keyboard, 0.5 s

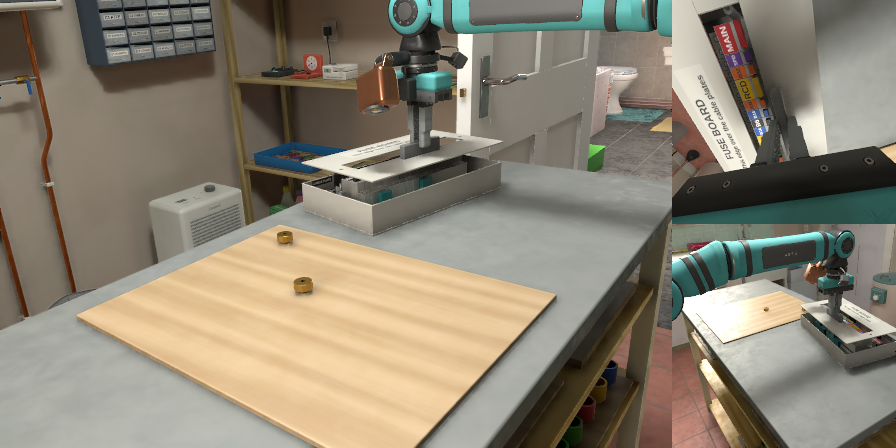R 140 253 1084, 0 100 -1, 64 -1 -77, 12. Base. Camera 377, -2 35 94, 100 6 0

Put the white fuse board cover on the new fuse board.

> f5 w1 x12
